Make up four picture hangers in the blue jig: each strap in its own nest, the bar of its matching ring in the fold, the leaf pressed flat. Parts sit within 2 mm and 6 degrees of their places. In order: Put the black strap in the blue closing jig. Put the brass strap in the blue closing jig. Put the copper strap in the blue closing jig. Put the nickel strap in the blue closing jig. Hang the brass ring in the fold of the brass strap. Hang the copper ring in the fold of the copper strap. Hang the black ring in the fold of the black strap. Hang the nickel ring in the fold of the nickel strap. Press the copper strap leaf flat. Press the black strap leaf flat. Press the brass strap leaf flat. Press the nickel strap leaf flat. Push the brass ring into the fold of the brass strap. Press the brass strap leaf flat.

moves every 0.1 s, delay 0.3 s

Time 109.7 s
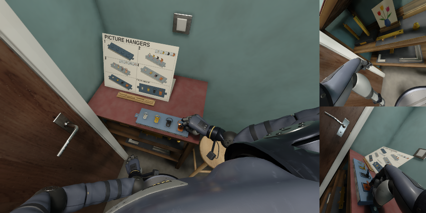C557 R528661325452583530438444556000t521544581i516553626m506544574r490540566l478538560e620577295 L467725288500600500536500407096t515512623i521394624m504394625r487393622l472396602e417623248 E479557

R504515498
R504515498
R504514499
R502508500
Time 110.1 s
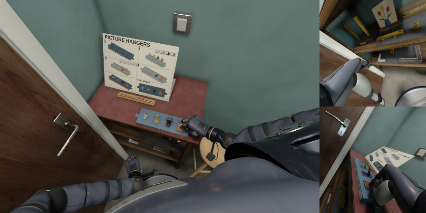C557 R528663325452582531439443555000t521544581i517551625m506544574r490540566l478538560e619579296 L467725288500600500536500407096t515512623i521394624m504394625r487393622l472396602e418623248 E479557

R500501502i502489496
R499496503
R499492502i501492497
R499493501i501495498
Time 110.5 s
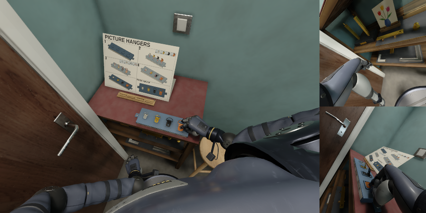C557 R528663326452582530439443555000t521544581i517550625m506544574r490540566l478538560e620579296 L467725288500600500536500407096t515512623i521394624m504394625r487393622l472396602e418623248 E479557

R499496501i500501500
Ri499504502
Ri499505502
hold
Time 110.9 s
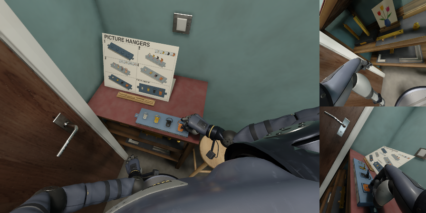C557 R527660326453583529438445556000t521543580i518542623m506544574r490540566l478538560e620576295 L467724288500600500536500407096t515512623i521394624m504394625r487393622l472396602e417623248 E478557

Ri500502501
R497495502
R491486507
R482482516
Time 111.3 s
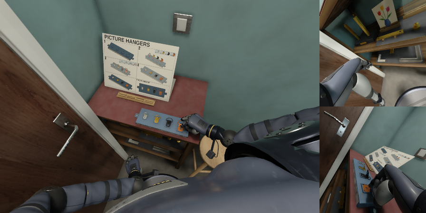C557 R527660326453583529438445556000t521544581i517547624m506544574r490540566l478538560e620576295 L467725288500600500536500407096t515512623i521394624m504394625r487393622l472396602e417623248 E479557

R471486525500501500500e491509511
R469495525e486517513
R478506518
R489510510
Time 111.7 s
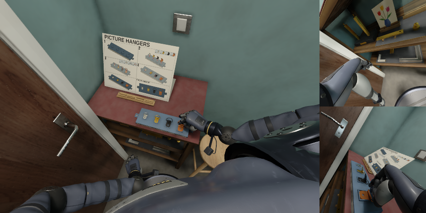C557 R524656330453583529438445556000t521544581i518547624m506544574r490540566l478538560e620575296 L467725288500600500536500407096t515512623i521394624m504394625r487393622l472396602e417623248 E479557

hold
R500501500
hold
hold
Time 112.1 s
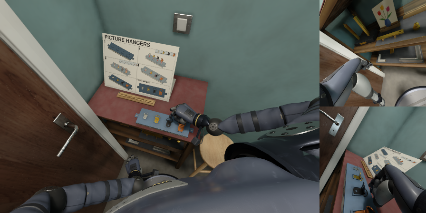C557 R514657338453583529438445556000t521544580i518547624m506544574r490540566l478538560e615582300 L467725288500600500536500407096t515512623i521394624m504394625r487393622l472396602e418623247 E479557

hold
R498501494
R497502488
R498503488
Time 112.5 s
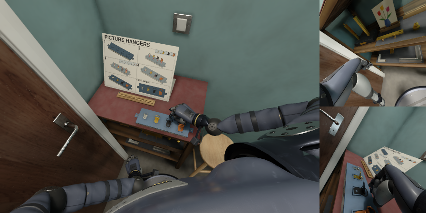C557 R514657338453583530438445556000t521544580i518547624m506544574r490540566l478538560e615583300 L467725288500600500536500407096t515512623i521394624m504394625r487393622l472396602e417623248 E478557

R499504492
R499505494
R500507494
R499508492i500498499
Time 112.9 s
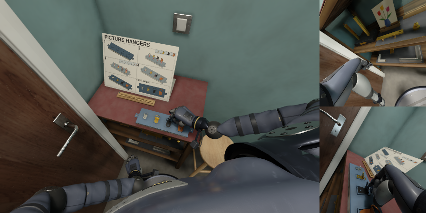C557 R513658334453583530438445557000t521544580i518547624m506544574r490540566l478538560e615584300 L467725288500600500536500407096t515512623i521394624m504394625r487393622l472396602e417623248 E478557

R498509491
R498511491i501494498
R498513492i502490497
R498514494i502488496
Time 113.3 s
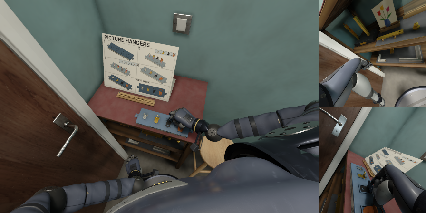C557 R513659333453583531439444556000t521544580i516553626m506544574r490540566l478538560e614585299 L466725288500600500536500407096t515512623i521394624m504394625r487393622l472396602e417623248 E479557

R499514496i502489497
R500514497
R502515497i502490497
R503515497i501492497
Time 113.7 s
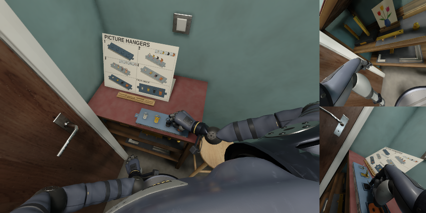C557 R513661331452582531439444556000t521544580i516553626m506544574r490540566l478538560e614587299 L467725288500600500536500407096t515512623i521394624m504394625r487393622l472396602e417623248 E479557

R503516497i501490497
Ri501489496
Ri502488496
R500508501i502487496
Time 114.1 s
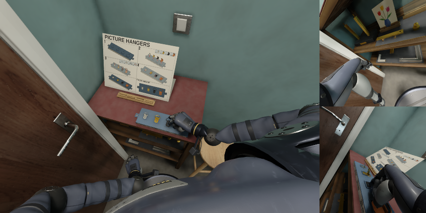C557 R513664331452582531439443556000t521544580i517553626m506544574r490540566l478538560e613588299 L467725288500600500536500407096t515512623i521394624m504394625r487393622l472396602e417623248 E478557

R498501503i502485495
R497495504
R497492503i503485494
R499493502i502488495
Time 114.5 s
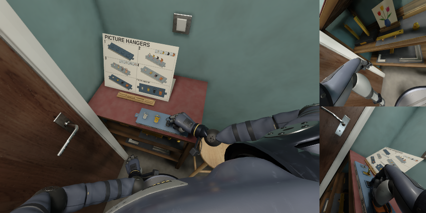C557 R513664331452582531439443556000t521544580i516555627m506544574r490540566l478538560e613588299 L467725289500600500536500407096t515512623i521394624m504394625r487393622l472396602e417624248 E478557

Ri500499500
Ri499502501
Ri498506502
Ri499503501
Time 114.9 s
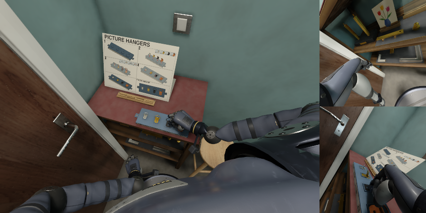C557 R512661331453583530438445557000t521544580i519539621m506544574r490540566l478538560e614587299 L467725288500600500536500407096t515512623i521394624m504394625r487393622l472396602e417623248 E479557

hold
R496495502i500502501
R491486506500499500500
R481483514i500502501
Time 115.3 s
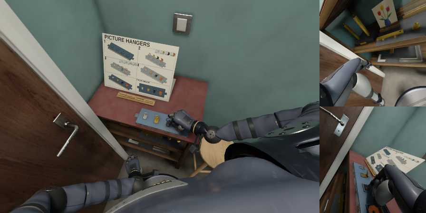C557 R512661331453583530438445556000t521544580i518545623m506544574r490540566l478538560e614586299 L467725288500600500536500407096t515512623i521394624m504394625r487393622l472396602e417623247 E479557

R470487524500499500500i499502501e484508517
R468496524
R477506517500499500500
R488510509
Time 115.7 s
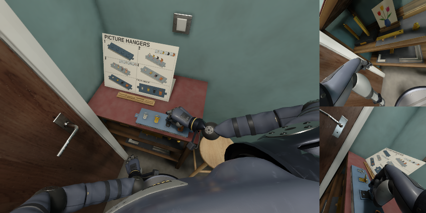C557 R508656334453583529438445556000t521544581i518547624m506544574r490540566l478538560e613586301 L467725288500600500536500407096t515512623i521394624m504394625r487393622l472396602e417623248 E479557

hold
hold
hold
hold
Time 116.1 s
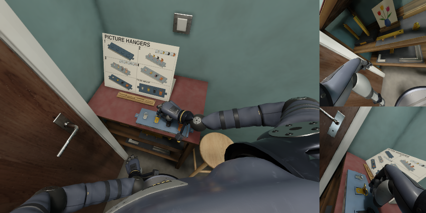C557 R498657342453583528437445555000t521544581i517548625m506544574r490540566l478538560e606592305 L467725288500600500536500407096t515512623i521394624m504394625r487393622l472396602e418623247 E479557

hold
R501506500
R502510500
R502511500500501500500
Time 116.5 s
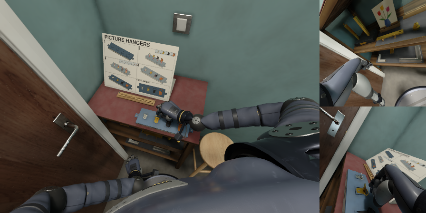C557 R498657342452583529437445555000t521544581i517548625m506544574r490540566l478538560e605592306 L467725288500600500536500407096t515512623i521394624m504394625r487393622l472396602e417623248 E478557

R501509501
R500507501
R500505500
R501503501
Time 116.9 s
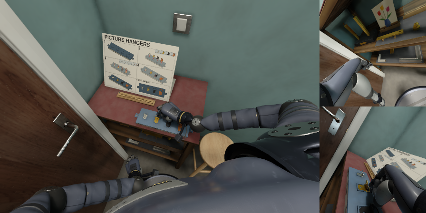C557 R498661342453583529437445555000t521544581i517548625m506544574r490540566l478538560e605594305 L467725288500600500536500407096t515512623i521394624m504394625r487393622l472396602e417623248 E478557

R501501503i500499500
Ri500498499
R500500501i500499500
R500497499
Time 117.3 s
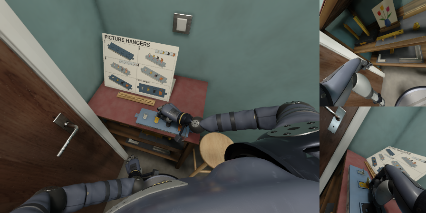C557 R498663343453583529438445556000t521544581i517548625m506544574r490540566l478538560e604595304 L467725288500600500536500407096t515512623i521394624m504394625r487393622l472396602e417623248 E479557

R500493497
R498489495
R498488494
R497488493
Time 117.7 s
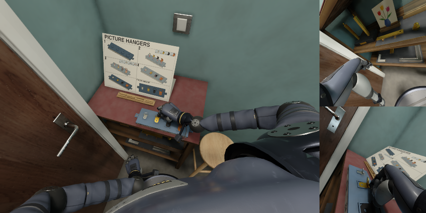C557 R499663343453583529438445556000t521544580i517546624m506544574r490540566l478538560e604595304 L467725288500600500536500407096t515512623i521394624m504394625r487393622l472396602e417623247 E479557

R497489493
R497491492
R498494492
R498497494
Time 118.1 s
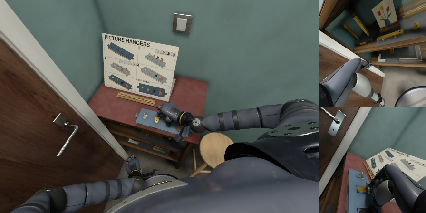C557 R498658341453583529438445556000t521544580i517547624m506544574r490540566l478538560e606593305 L467725288500600500536500407096t515512623i521394624m504394625r487393622l472396602e417623248 E479557

hold
R500502498e499499502
R500504498
R500505498
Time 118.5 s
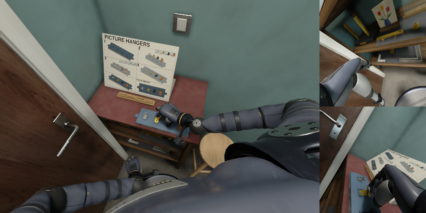C557 R497655338453583529438445556000t521544580i517547624m506544574r490540566l478538560e606592305 L467725288500600500536500407096t515512623i521394624m504394625r487393622l472396602e417623248 E479557

R500506497
R500507497
R500507498
R500507498
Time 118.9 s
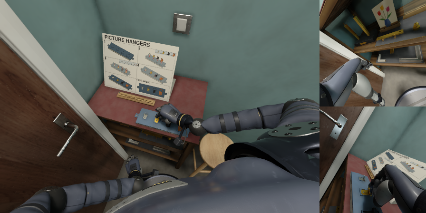C557 R497656337452583529438445556000t521544580i517548624m506544574r490540566l478538560e606592305 L467725288500600500536500407096t515512623i521394624m504394625r487393622l472396602e417623248 E479557

hold
hold
hold
Ri501496499
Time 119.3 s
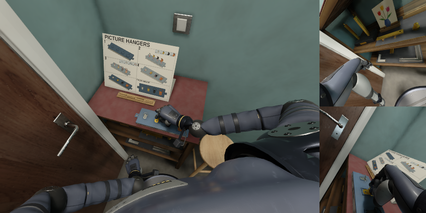C557 R496657336452583530438444555000t521544581i517550625m506544574r490540566l478538560e605593305 L467725288500600500536500407096t515512623i521394624m504394625r487393622l472396602e417623248 E479557

hold
Ri501495498
Ri501494498
hold
R502508501i500494498
R502510500
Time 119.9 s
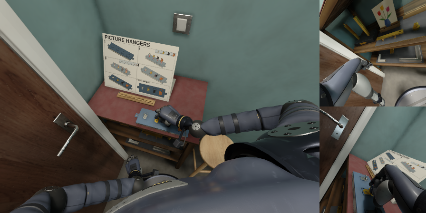C557 R496657336452583530438444555000t521544581i517552626m506544574r490540566l478538560e605593305 L467725288500600500536500407096t515512623i521394624m504394625r487393622l472396602e418623248 E479557

R503512500i501493498
R504514501
R500509501i500498499
R500506499i500501500
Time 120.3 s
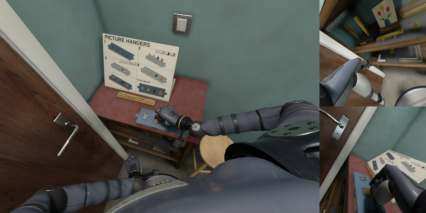C557 R496658336452583530438444555000t521544580i517550625m506544574r490540566l478538560e605594305 L467725288500600500536500407096t515512623i521394624m504394625r487393622l472396602e418623248 E478557

R500505498
R501506499
R501507499
R501508499
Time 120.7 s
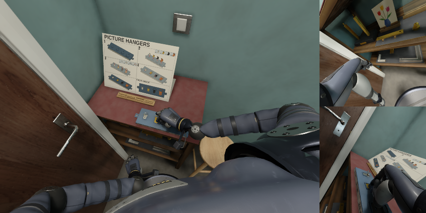C557 R497662335453583529438445556000t521544580i518545624m506544574r490540566l478538560e604596303 L467725288500600500536500407096t515512623i521394624m504394625r487393622l472396602e417623248 E478557

R502510498
R502512498
Ri499501500
Ri499501500
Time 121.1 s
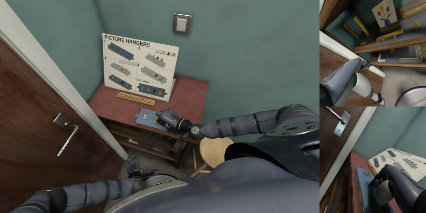C557 R497663335452583530438444555000t521544580i518547624m506544574r490540566l478538560e604597303 L467725288500600500536500407096t515512623i521394624m504394625r487393622l472396602e417623248 E478557

R499505501
R498500502
R497495503
R497491502
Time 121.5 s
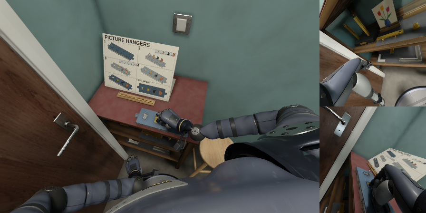C557 R497664335452582530438444555000t521544580i517548625m506544574r490540566l478538560e604597303 L467725288500600500536500407096t515512623i521394624m504394625r487393622l472396602e417623248 E479557

R498493501i499502501
R499497500i500501500
Ri500502501
hold
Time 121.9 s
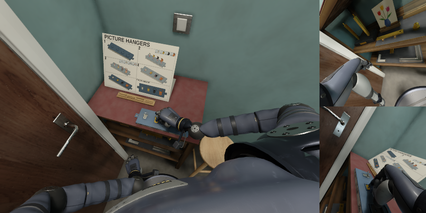C557 R496661335453583529438445556000t521544580i517546624m506544574r490540566l478538560e604596303 L467725288500600500536500407096t515512623i521394624m504394625r487393622l472396602e417623247 E479557

Ri500500501
R499496498500501500500
R498492497500502500500
R498490498
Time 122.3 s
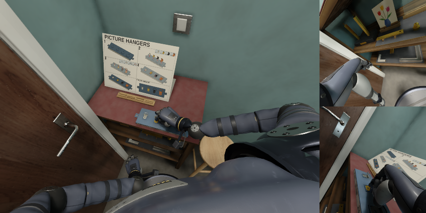C557 R496661335453583529438445556000t521544580i517549625m506544574r490540566l478538560e604596303 L467725288500600500536500407096t515512623i521394624m504394625r487393622l472396602e417623248 E479557

R499489500e502493505
R501489503
R502491507
R503496508
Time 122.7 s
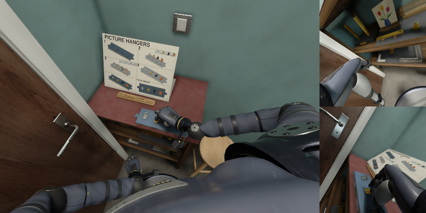C557 R495657335453583530439445557000t521544580i518547624m506544574r490540566l478538560e605595304 L467725288500600500536500407096t515512623i521394624m504394625r487393622l472396602e417623248 E479557

R502500508
R501502505
hold
hold
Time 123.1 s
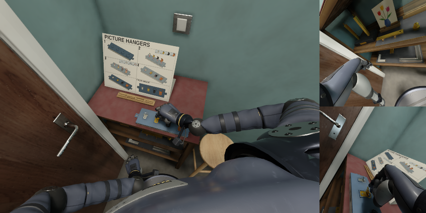C557 R496655337453583530439445557000t521544580i518547624m506544574r490540566l478538560e606592305 L467725288500600500536500407096t515512623i521394624m504394625r487393622l472396602e417623248 E479557

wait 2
R501502498
R501504497
R501505497
R501505497
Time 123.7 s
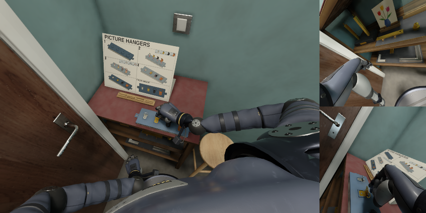C557 R497655338453583530439445557000t521544580i518547624m506544574r490540566l478538560e606592305 L467725288500600500536500407096t515512623i521394624m504394625r487393622l472396602e417623248 E479557

R501506496499500500500
R501508495
R500509495i500499500
R500509496
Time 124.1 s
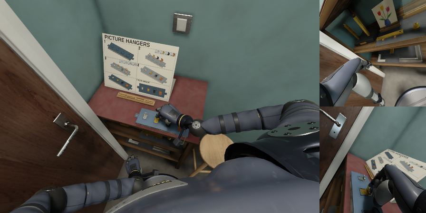C557 R497656337453583530439445557000t521544580i517548625m506544574r490540566l478538560e606593304 L467725288500600500536500407096t515512623i521394624m504394625r487393622l472396602e417623248 E479557

Ri500496499
Ri500495498
hold
Ri501493498
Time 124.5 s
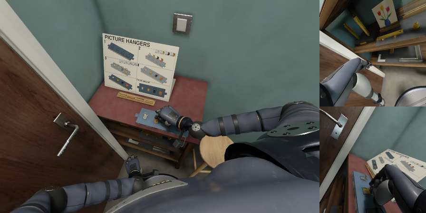C557 R496657335452583530439445557000t521544581i516554626m506544574r490540566l478538560e606594304 L467725288500600500536500407096t515512623i521394624m504394625r487393622l472396602e418623248 E479557

R502506500i501491497
Ri501490497
R502505499
R502503499i502490496
R501500498
R501494498i502489496
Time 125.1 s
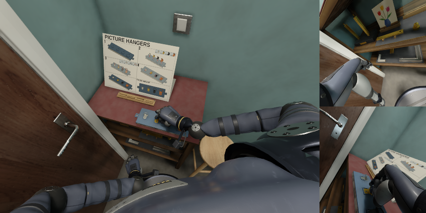C557 R496657335452583530439444556000t521544581i516552626m506544574r490540566l478538560e605594304 L467725288500600500536500407096t515512623i521394624m504394625r487393622l472396602e418623248 E479557

R500486499
R500482500i499502501
R500483500i499504502
R500490500i499504502
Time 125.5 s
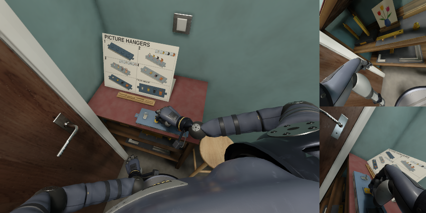C557 R496656334453583529439445557000t521544581i518543622m506544574r490540566l478538560e606594303 L467725288500600500536500407096t515512623i521394624m504394625r487393622l472396602e417623247 E479557

Ri499503501
hold
hold
Rt499500502i499505502
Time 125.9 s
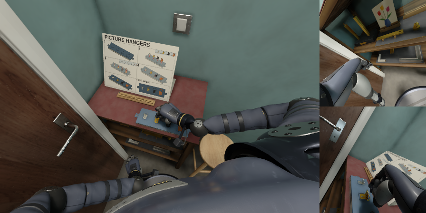C557 R497650335453583529439445557000t521544580i517546624m506544574r490540566l478538560e608590305 L467725288500600500536500407096t515512623i521394624m504394625r487393622l472396602e417623248 E479557

Rt499498517i498516504
Rt497481538i497536504
Rt496458540i499544501
Rt496449523i500539496l501501500
Rt497463505i500522496
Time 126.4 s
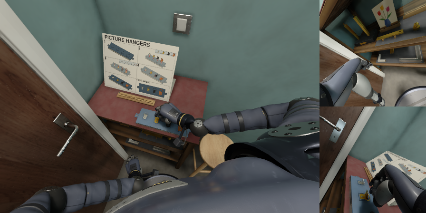C557 R496650335453583529439445557000t520543592i516557627m506544574r490540566l478538560e607590304 L467725288500600500536500407096t515512623i521394624m504394625r487393622l472396602e417623248 E479557

Ri500512496
hold
R500499500t500497499
hold
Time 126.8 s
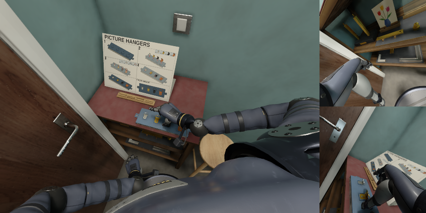C557 R496650334453583529439445557065t516492624i515600626m506544574r490540566l479539560e607590304 L467725288500600500536500407096t515512623i521394624m504394625r487393622l472396602e417623248 E479557

hold
hold
R499499501495506499500t500511501i500496500
R498499502489511497500i500496500e493500510
R498499502487513496500t500510501i500498500
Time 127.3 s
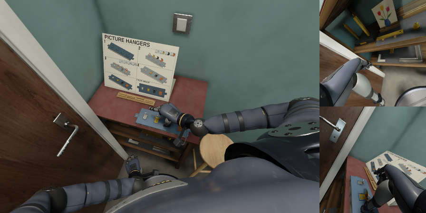C557 R496650334453583529439445557069t515488623i515601625m506544574r490540566l479539560e608590304 L467725288500600500536500407096t515512623i521394624m504394625r487393622l472396602e417623248 E479557

R499499503487513496500t500508501i500502499
R499499503487513496500t500507500i500504498
R499498502487513496500t500506500i500507498
R499499502486513495500t500505500i500509498
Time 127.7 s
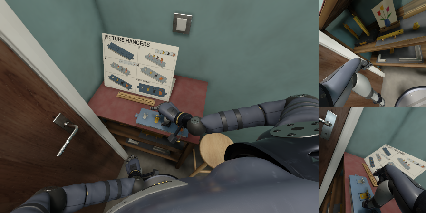C557 R496649335459588524446455571055t515499624i515593627m506544574r490540566l479539560e605590308 L467724288500600500536500407096t515512623i521394624m504394625r487393622l472396602e417623248 E478557

R499499503486513496500t500505500
R499499503487513496500t500505500e486501512
R499499503487513496500t500504500
R499498503487513496500t500504500
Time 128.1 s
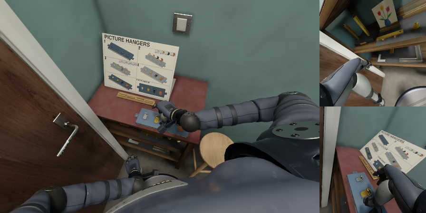C557 R496649336468594513459474588048t515506624i515596627m506544574r490540566l479539560e600592311 L467724288500600500536500407096t515512623i521394624m504394625r487393622l472396602e417623248 E478557

R499499503487513496500t500504500
R499499503486513496500
R500499504486513496500t500503500
R500500503487513496500
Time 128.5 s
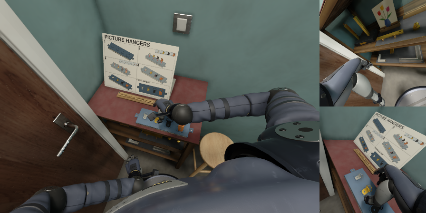C557 R496649337475597499477495597046t515512624i515601625m506544574r490540566l479539560e595593316 L467725288500600500536500407096t515512623i521394624m504394625r487393622l472396602e417623248 E479557

R499500503487513496500
R499500504487513496500t500502500
R500501503487513496500
R500502503487512496500e486500508
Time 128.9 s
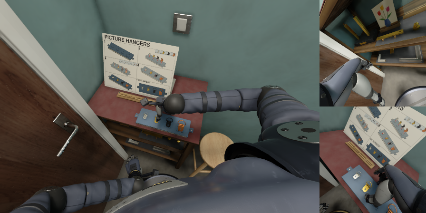C557 R496649337478596484497516599042t515515624i515601625m506544574r490540566l479539560e589594319 L467725288500600500536500407096t515512623i521394624m504394625r487393622l472396602e417623248 E479557

R500502503487512496500t500498500i500499500
R500503502490510497500t500504500i500493502m500500499r500500499l500500499
R500504502493506498500t499500500i500499500m501500500r501500500l500499500
R500504501497503499500t500501500i500500499m500500501r501500500
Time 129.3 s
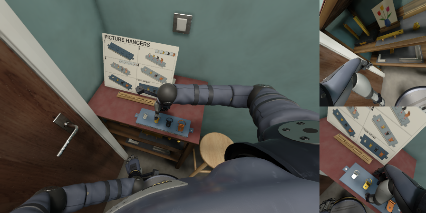C557 R496649338479593469517535592040t515517624i515601625m506544574r490540566l479539560e583595322 L467724288500600500536500407096t515512623i521394624m504394625r487393622l472396602e417623248 E479557

R500504500t500501500i500502499m500500501r500500501l500500501
R500505500t500501500r499500500
R500505500t500501500i500504498
R500504499t500501500
